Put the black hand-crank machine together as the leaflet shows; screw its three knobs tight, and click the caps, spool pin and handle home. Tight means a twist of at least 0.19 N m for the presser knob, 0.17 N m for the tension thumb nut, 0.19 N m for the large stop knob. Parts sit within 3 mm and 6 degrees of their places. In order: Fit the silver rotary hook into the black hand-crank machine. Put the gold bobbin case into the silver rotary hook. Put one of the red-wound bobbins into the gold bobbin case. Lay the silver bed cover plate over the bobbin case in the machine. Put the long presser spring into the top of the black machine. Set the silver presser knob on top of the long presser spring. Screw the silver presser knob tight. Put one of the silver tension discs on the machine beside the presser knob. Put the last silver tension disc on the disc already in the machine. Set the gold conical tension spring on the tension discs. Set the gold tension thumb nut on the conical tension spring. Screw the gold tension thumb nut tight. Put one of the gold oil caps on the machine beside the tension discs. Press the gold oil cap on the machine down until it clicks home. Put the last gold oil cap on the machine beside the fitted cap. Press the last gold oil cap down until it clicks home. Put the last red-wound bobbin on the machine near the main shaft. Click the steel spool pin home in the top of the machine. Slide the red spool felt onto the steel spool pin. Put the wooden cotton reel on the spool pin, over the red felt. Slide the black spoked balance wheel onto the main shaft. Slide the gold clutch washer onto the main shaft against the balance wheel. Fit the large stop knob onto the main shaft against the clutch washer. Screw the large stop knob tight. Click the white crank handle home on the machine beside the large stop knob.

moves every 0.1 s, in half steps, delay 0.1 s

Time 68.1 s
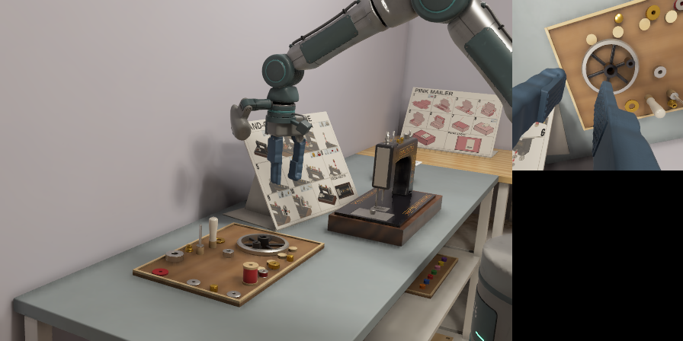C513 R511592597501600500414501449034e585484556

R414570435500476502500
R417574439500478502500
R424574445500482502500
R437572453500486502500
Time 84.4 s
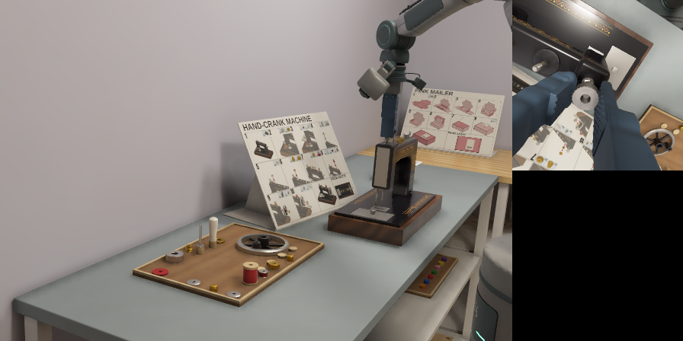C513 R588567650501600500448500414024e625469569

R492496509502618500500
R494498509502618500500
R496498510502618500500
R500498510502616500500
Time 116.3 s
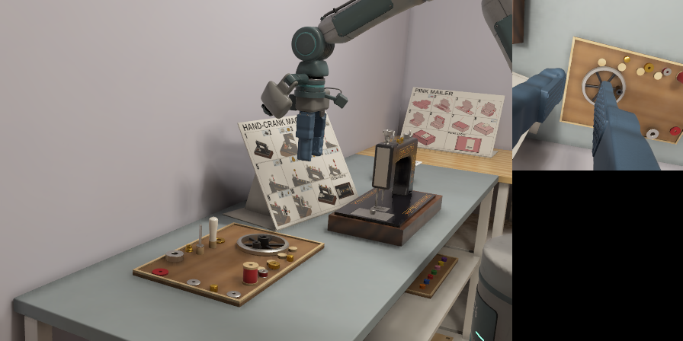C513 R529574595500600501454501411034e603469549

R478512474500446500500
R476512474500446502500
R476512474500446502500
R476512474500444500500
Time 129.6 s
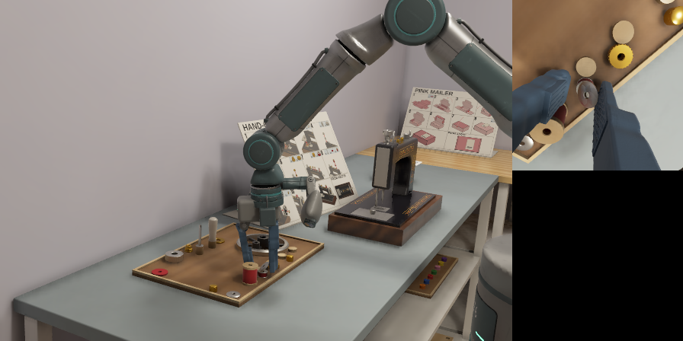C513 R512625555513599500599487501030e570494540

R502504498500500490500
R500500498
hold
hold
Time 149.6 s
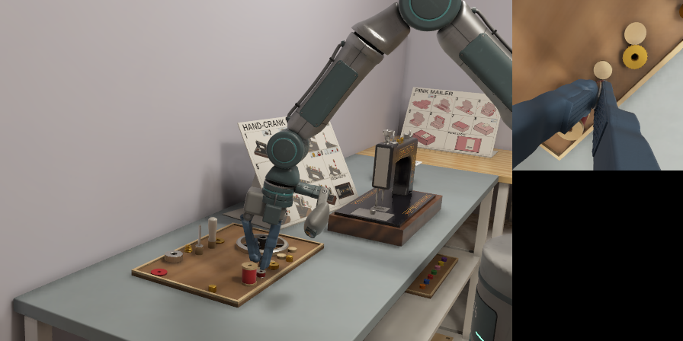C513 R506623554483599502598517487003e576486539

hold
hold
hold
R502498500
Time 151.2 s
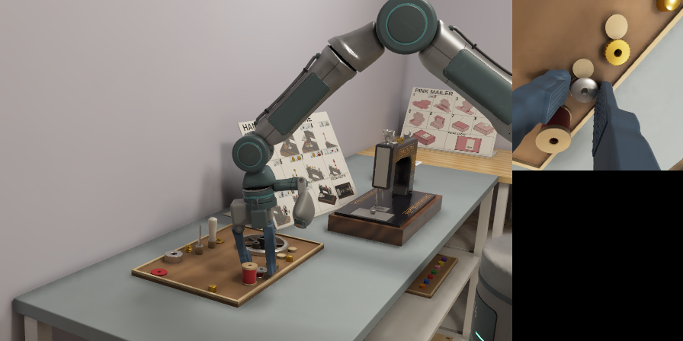C513 R511626554518598497597482487030e567497540

R500498500
hold
R500498500500500500496
hold
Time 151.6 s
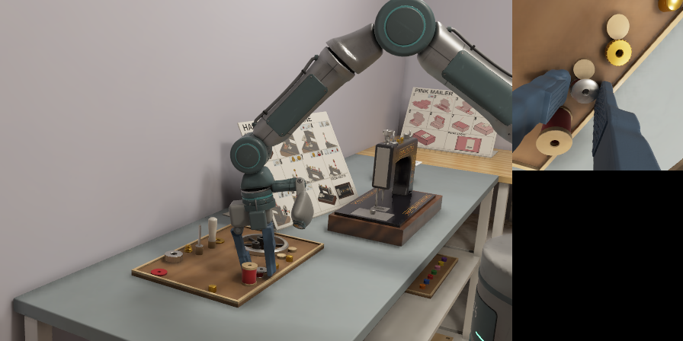C513 R511626554518598498598482487030e567497540

hold
R502496498500500500496
hold
hold
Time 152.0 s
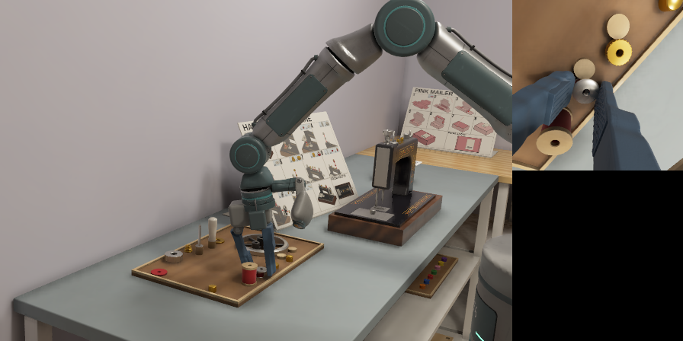C513 R511626554518598497597482487025e567497540

R502498500
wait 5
R502498498
hold
hold
hold
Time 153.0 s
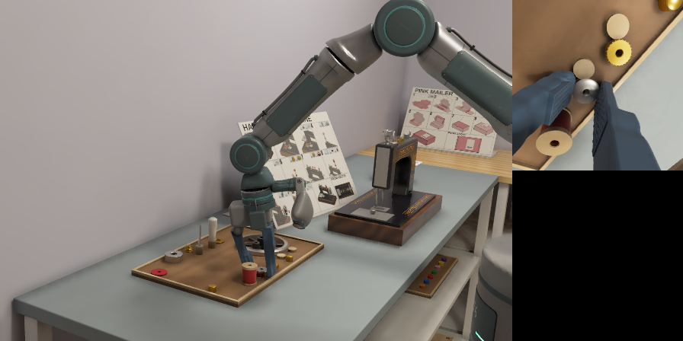C513 R511626554518598497597482487025e567497540

R502484498
R502468498
R502450498
R504440501
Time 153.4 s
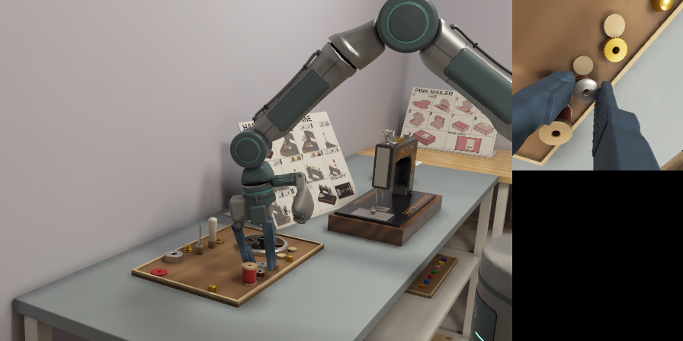C513 R511621554518598497598482487025e569494540

R505428505500502500500
R511422510500506500500
R517418519500508500500
R526418529500510500500
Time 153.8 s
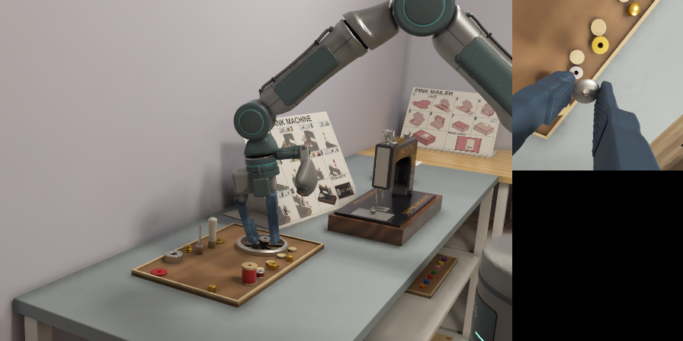C513 R513605556517598497597482484025e577486539

R532420538500512498500
R539424543500514498500
R546426552500516498500
R555428562500518500500
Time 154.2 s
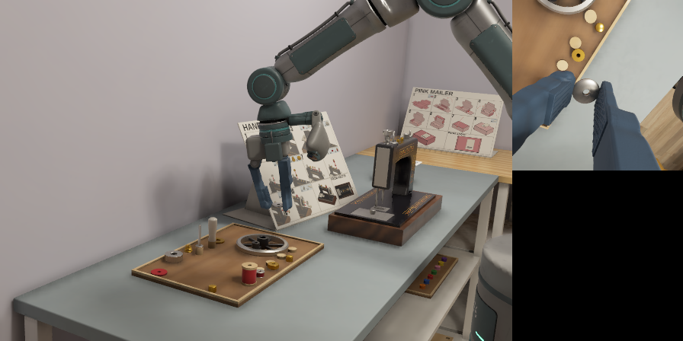C513 R520589565517598495595482474025e587477542

R561430571500520500500
R566434578500520498500
R569440583500522498500
R571444585500524498500
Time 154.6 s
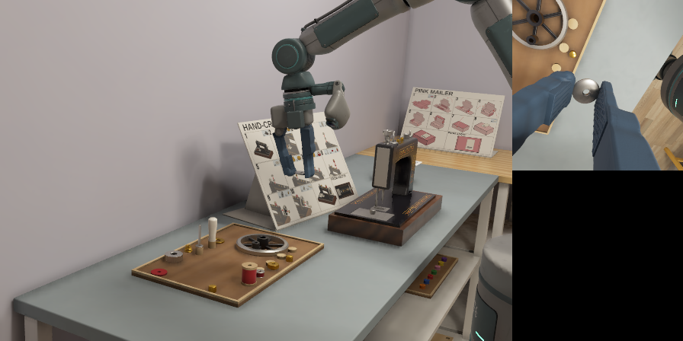C513 R534576582516598492590482460025e599471547

R575448587502526498500
R575452587502526498500
R574458589502524500500
R576462590500524500500
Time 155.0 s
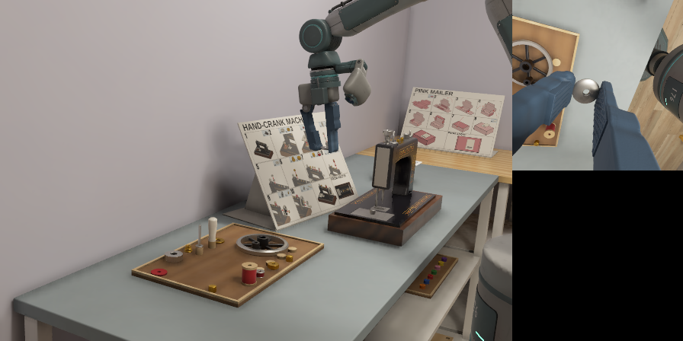C513 R549566601514598489581482444025e609468553

R578464590500524498500
R578466592502524498500
R578470592502524498500
R578474592502522498500
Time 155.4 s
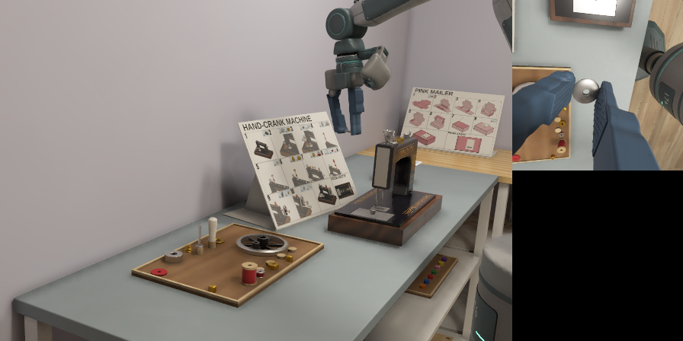C513 R565559621512598487570482430025e616468560

R578478592500520498500
R580482592500518498500
R580488594502518500500
R578494592502516500500
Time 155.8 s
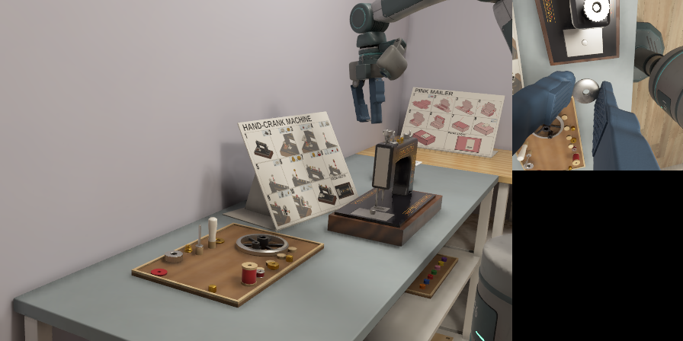C513 R581556641510598485559481421025e620471570

R570502581502512498500
R560512569502508498500
R544522552502504498500
R533528536
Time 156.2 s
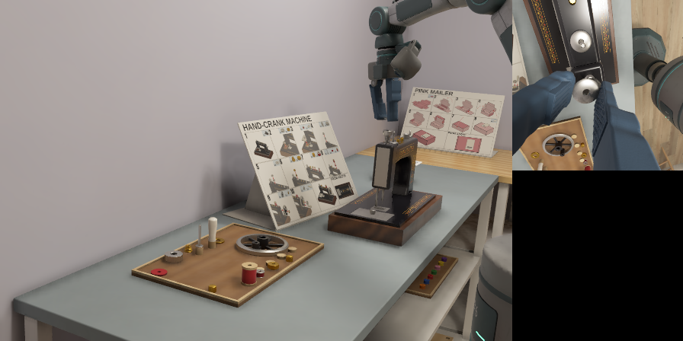C513 R594558656510598484553482417025e623477580

R519530517
R509526506
R502514498
hold
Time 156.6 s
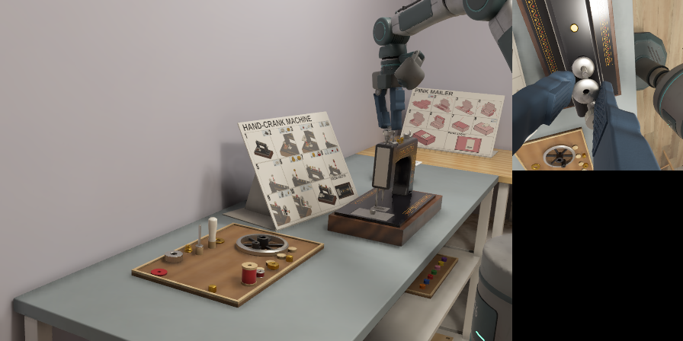C513 R596564659510598485553482417025e624479583

hold
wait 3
R506496501
R510496504
R510498504
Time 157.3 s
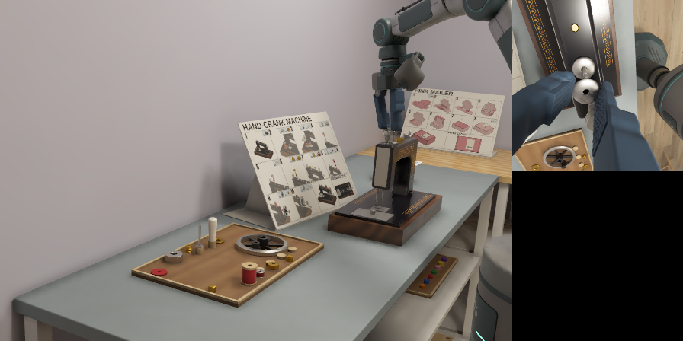C513 R596564659510598485553482417025e624479583

R510500504
R508502503
R506504501
R504506499
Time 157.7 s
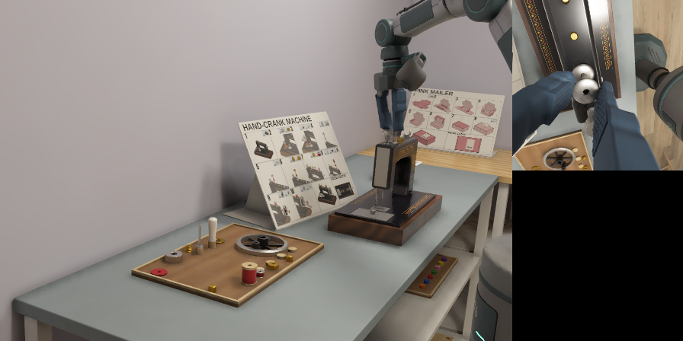C513 R598565661510598485553482417025e624480584

R504508499
R502508498
R502508498
R502498498
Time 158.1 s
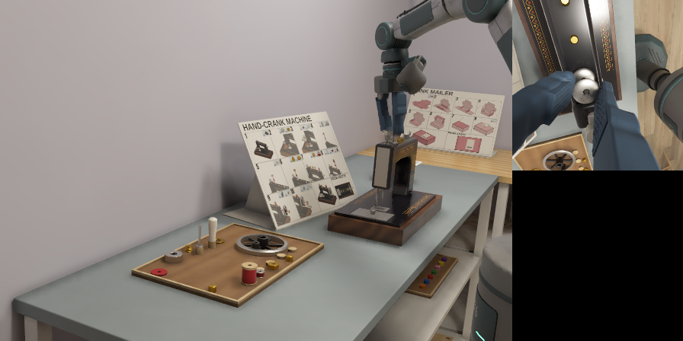C513 R598566661510598485553482417025e624480584

R502494498
hold
hold
hold
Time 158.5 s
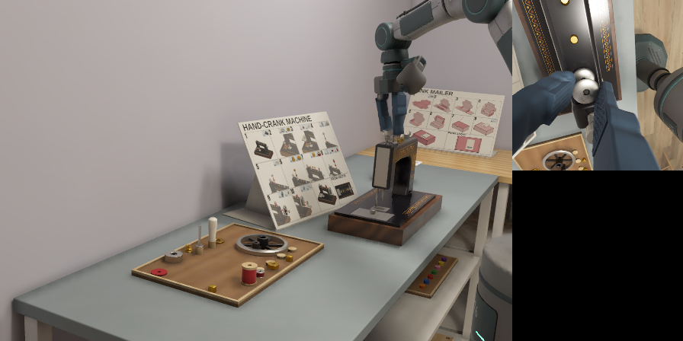C513 R598566661510598485553482417025e624480584

hold
R497490493
R491482490
R486482488
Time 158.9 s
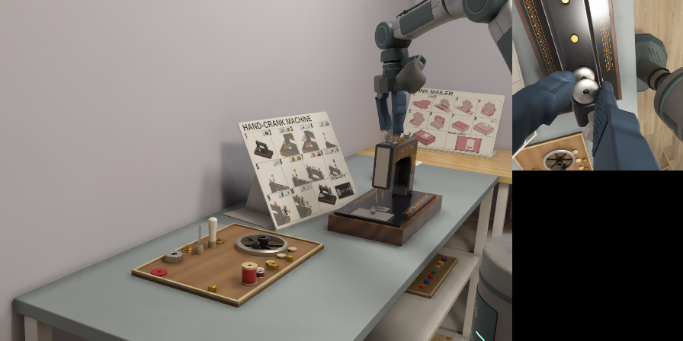C513 R598565661510598485553482417025e624480584

R486490488
R491496490
hold
hold
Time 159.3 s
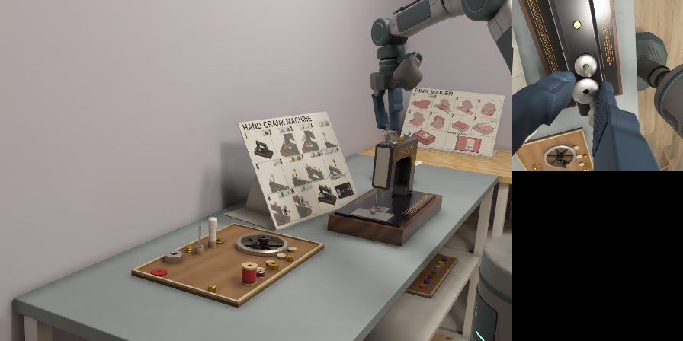C513 R595564659510598485553482417025e623479583

hold
hold
R506496501498500500500
R510496504
R512498504
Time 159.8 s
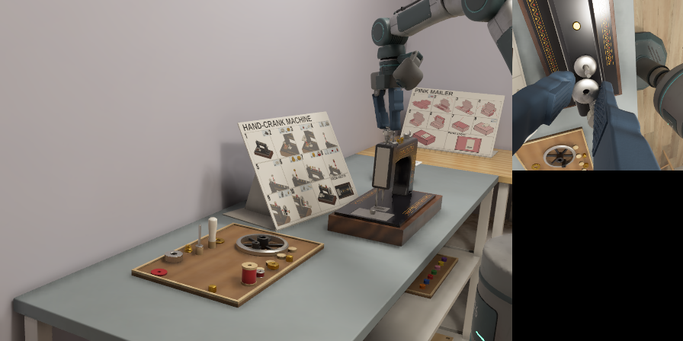C513 R596564660510598484553481418025e623480584

R512498502
R512498502
R510502502
R506504501
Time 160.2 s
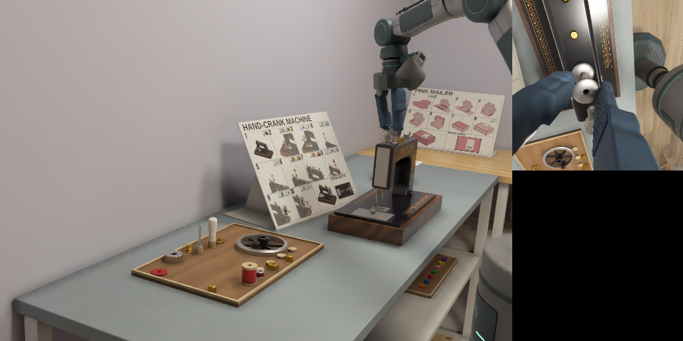C513 R598564661510598484553481418025e624480584

R504506499
R504508499
R502508498
R502508498
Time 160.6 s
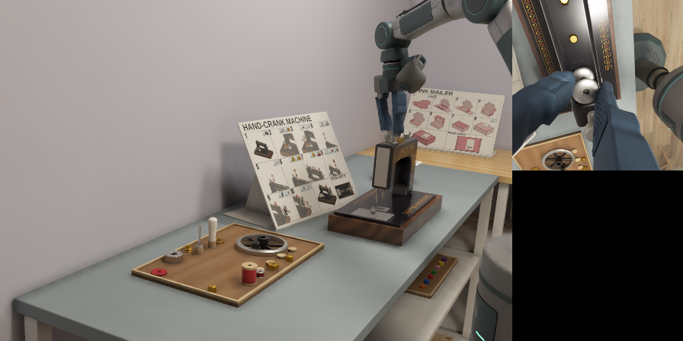C513 R598566661510598484553481418025e624480585

R500508498
R502512498
R502508498
R503508496
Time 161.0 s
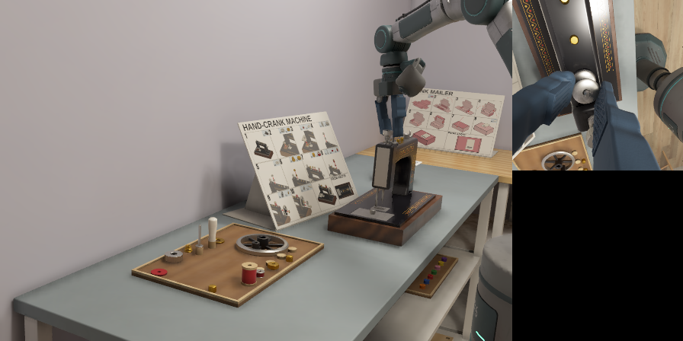C513 R598569661510598484553481418025e624481585

R503508496
R502508498
R500508498
R502508498
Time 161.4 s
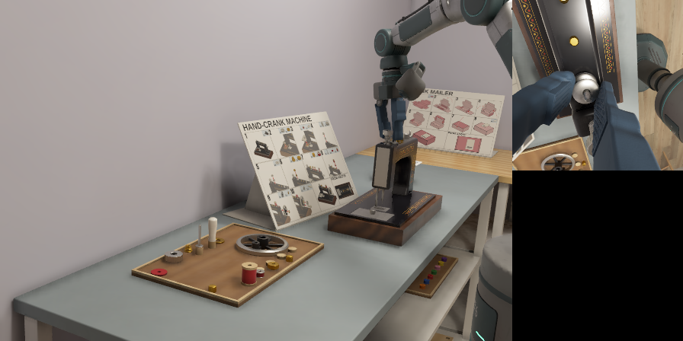C513 R598571661510598484553481418025e624481586

R502508498
R503508496
R502506498
R500502498
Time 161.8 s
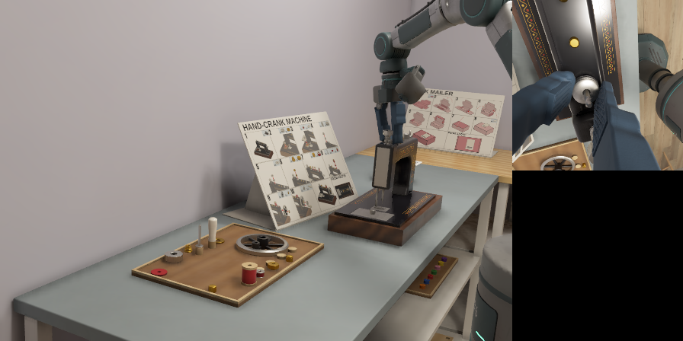C513 R598573661510598484553481418025e624482586

hold
hold
R500498498500500500510
R500498498500500500508
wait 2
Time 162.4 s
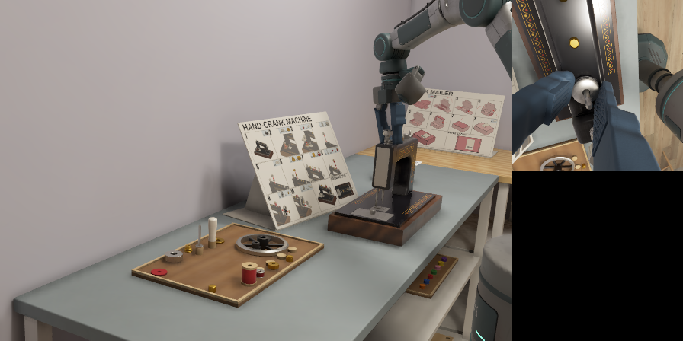C513 R598573661511598483553480418031e623482587

R503498496
R503496496
R503486496
R503472496
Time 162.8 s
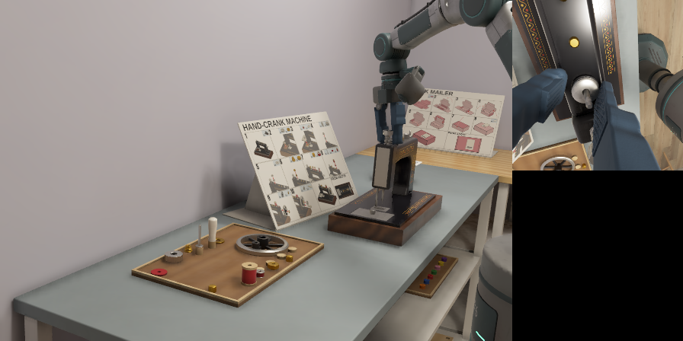C513 R598573661511598484553480418033e624482586

R503454496
R503440496
R497436495500500500490
R486444489500496500500
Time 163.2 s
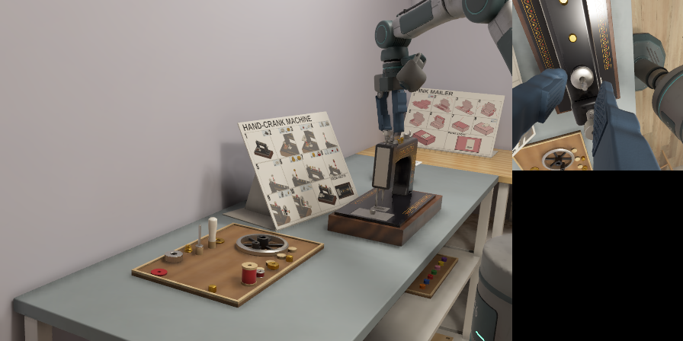C513 R598562660510598484553481418033e624479584

R467456478500490500500
R449468467500484500500
R430480456500478500500
R414494447500470500500
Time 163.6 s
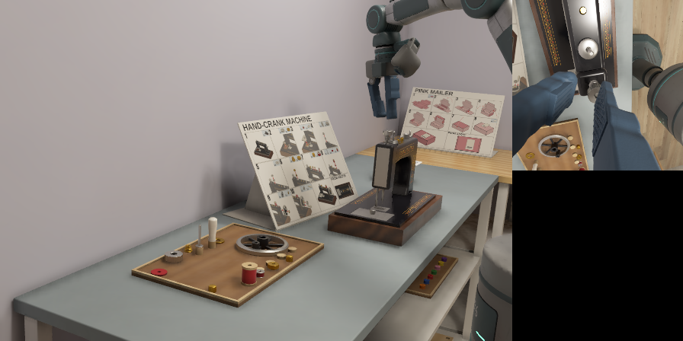C513 R588555654512598485562481424023e620477579

R400508443500462502500
R393518438500456502500
R393524438500452500500
R393528438500448500500
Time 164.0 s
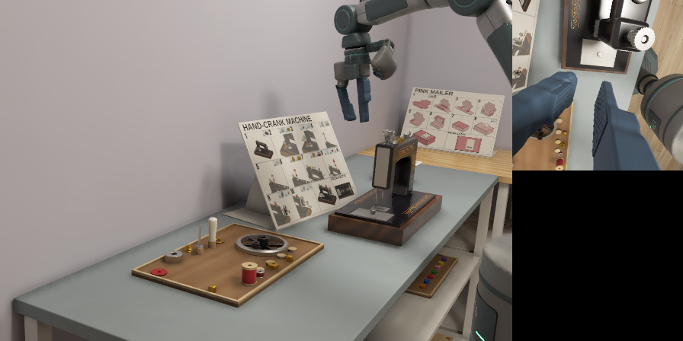C513 R565559642517598490582480446023e610478574

R397532438498446502500
R400532441498446502500
R402532443500446502500
R404536445500446502500
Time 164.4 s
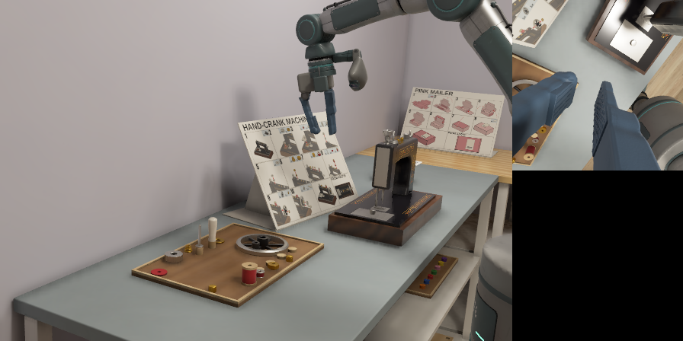C513 R544566630520598496596480483023e598481569

R406536446500446502500
R408538446500446502500
R406538446502446502500
R408542446500446500500
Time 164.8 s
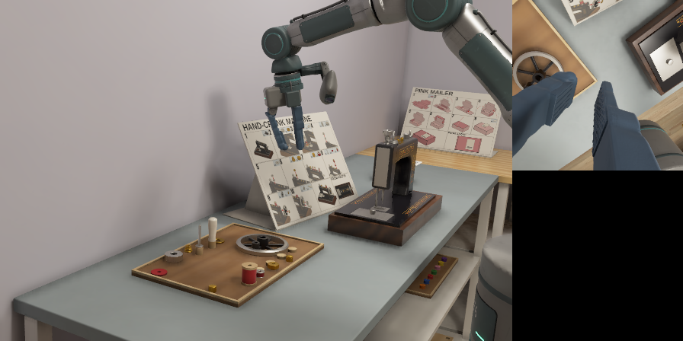C513 R523574619520598504596480522023e586487564

R404544445500444500500
R402548445500446502500
R400550443502446502500
R400552443502448502500
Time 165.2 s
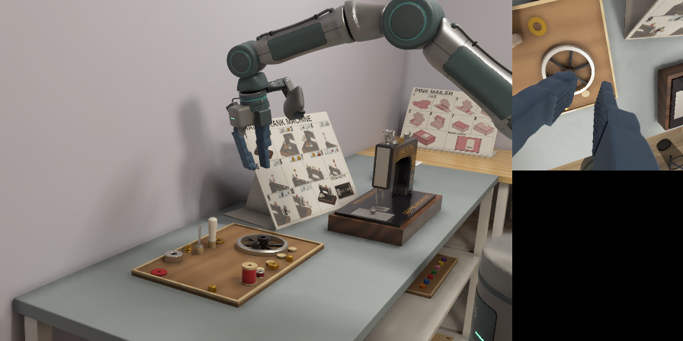C513 R502585608517598511579479557023e574498559

R398556442500452502500
R400562443500456502500
R406566446500460502500
R413566451500466502500
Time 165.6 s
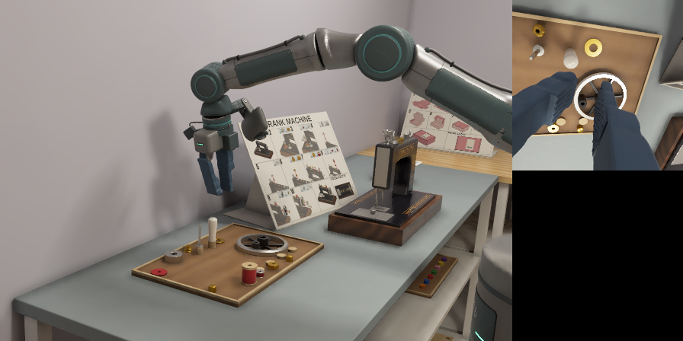C513 R481598596513598516556479580023e560515553

R430564460501476504500
R448562469501488504500
R469558481500494502500
R485560491
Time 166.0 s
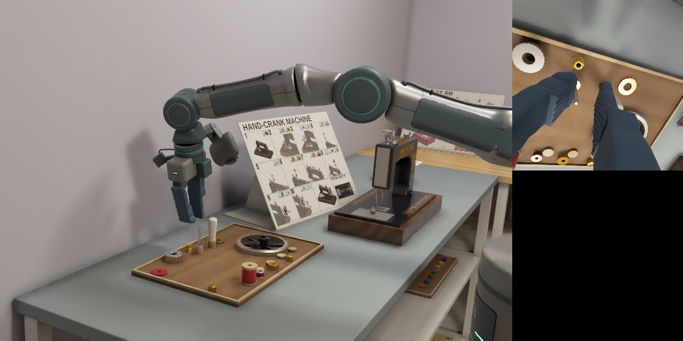C513 R469612589510598518546479586023e553534550

R497554495
R503538496
R504522499
hold
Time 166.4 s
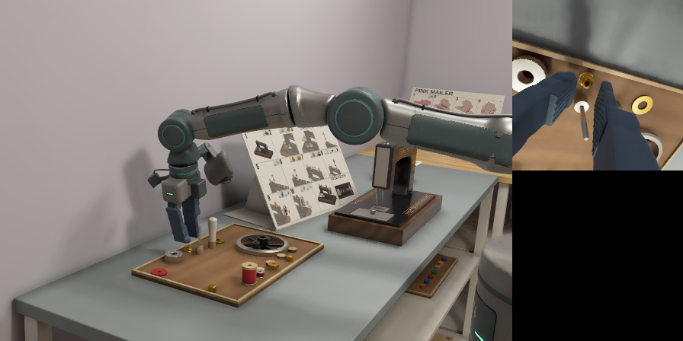C513 R468621589510598518546480586023e551540550

hold
hold
R505496497
R507504497
R511514498502502500500
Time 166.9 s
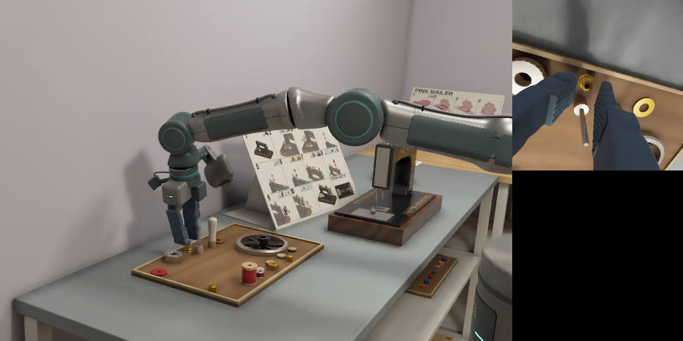C513 R468621589510598518546480586023e551540551

R512522498
R509522497
R505516497
R503508496
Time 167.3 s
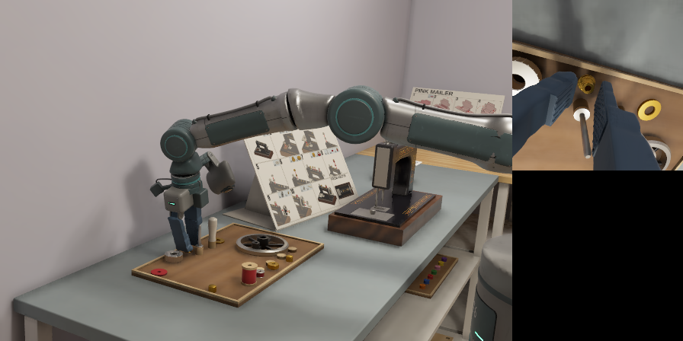C513 R469626589510598518547479586023e551540550

R503502494500500502493
hold
hold
R504498499
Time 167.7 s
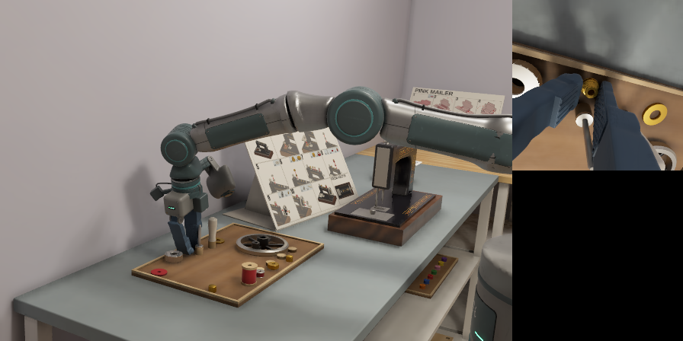C513 R469627588509598518547480586016e551540550

R504498499500500500496
hold
hold
hold
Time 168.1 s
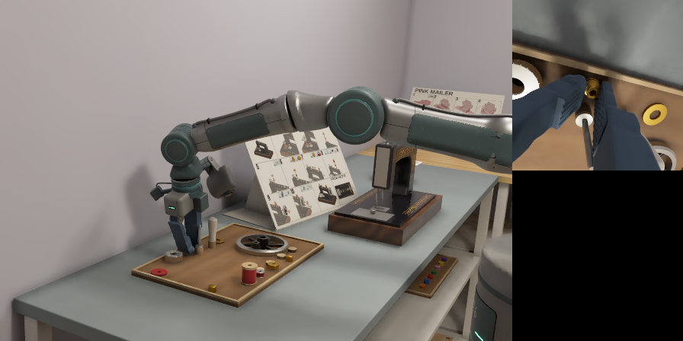C513 R469627588510598518547480586014e551540550

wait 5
R505496497
hold
hold
hold
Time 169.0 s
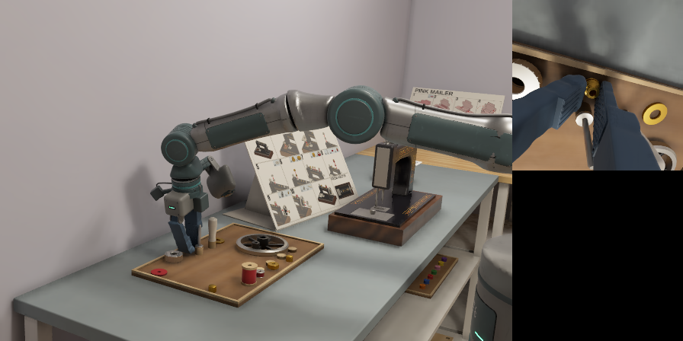C513 R469627588509598518547480586014e551539550

R504484499
R504466499
R504446499
R504434499
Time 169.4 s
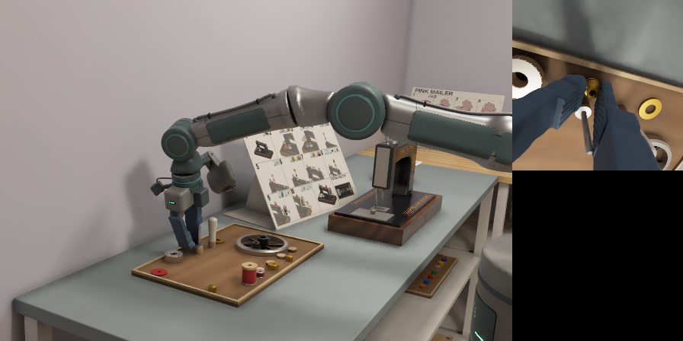C513 R469621588509598518547480586014e552536550

R504418499
R506406501500502500500
R515402505500506500500
R527408509500508498500
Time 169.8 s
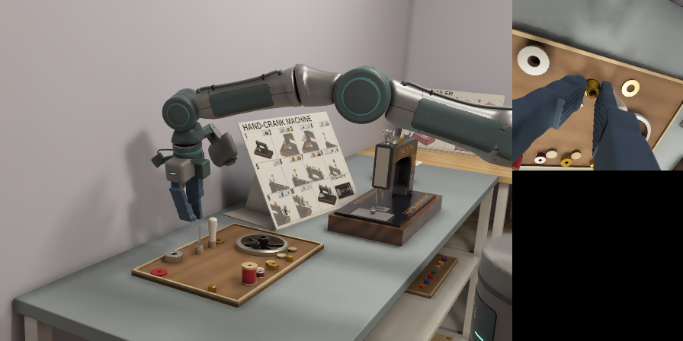C513 R470604589510598518549480585014e555527550

R538414514500510498500
R543420519500512500500
R554424527500514500500
R564428531500516500500
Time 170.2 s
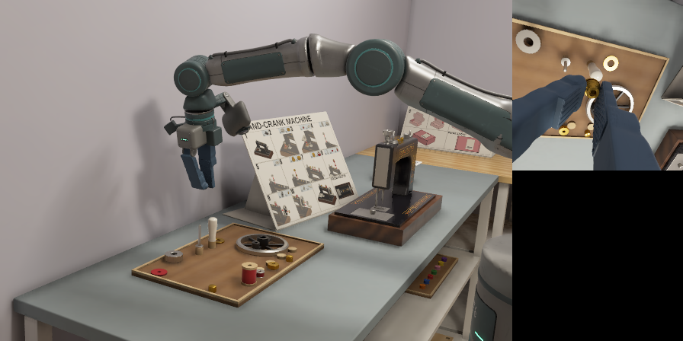C513 R479587593511598517555480581014e561512552

R575430537500518498500
R586430543500520498500
R597432551500522500500
R605436554500524500500
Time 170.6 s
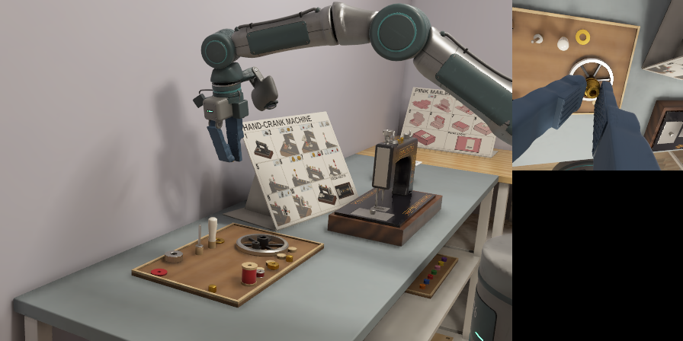C513 R496573603513598515566480572014e573495555

R610444557500526498500
R612452555498528498500
R612456557500528498500
R614458558500528498500
